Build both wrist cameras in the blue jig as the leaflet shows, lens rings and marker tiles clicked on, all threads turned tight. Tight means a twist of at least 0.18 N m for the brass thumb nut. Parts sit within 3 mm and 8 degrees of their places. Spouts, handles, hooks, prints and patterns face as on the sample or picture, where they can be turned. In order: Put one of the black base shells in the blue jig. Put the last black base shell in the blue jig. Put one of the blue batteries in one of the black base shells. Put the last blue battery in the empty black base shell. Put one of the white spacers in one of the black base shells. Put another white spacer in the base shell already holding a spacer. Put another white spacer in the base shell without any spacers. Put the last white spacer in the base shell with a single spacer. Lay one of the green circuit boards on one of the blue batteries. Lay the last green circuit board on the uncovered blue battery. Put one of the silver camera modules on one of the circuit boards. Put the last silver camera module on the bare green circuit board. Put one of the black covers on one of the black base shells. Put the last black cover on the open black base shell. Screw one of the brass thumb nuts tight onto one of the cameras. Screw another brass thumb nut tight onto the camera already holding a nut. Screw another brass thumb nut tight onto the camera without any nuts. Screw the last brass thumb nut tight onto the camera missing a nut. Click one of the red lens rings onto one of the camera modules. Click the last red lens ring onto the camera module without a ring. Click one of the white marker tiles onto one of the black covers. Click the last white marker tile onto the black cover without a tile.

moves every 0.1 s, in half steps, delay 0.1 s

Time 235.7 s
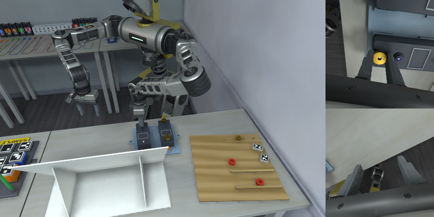C539 R409662440500600500401500512068e374596502 L469676439500600500493500400023e524593401

L500504500500546500500
hold
hold
hold
L500502500500500500510
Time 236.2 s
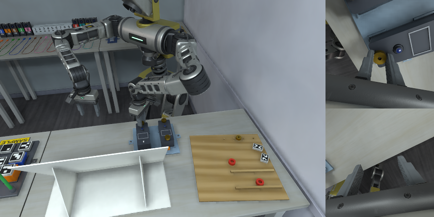C539 R409662440500600500401500512068e374596502 L469676439500600500457500410023e523592401

L500502500500500500509
hold
hold
L500500500500484500500
L500500500500458500500e502498499
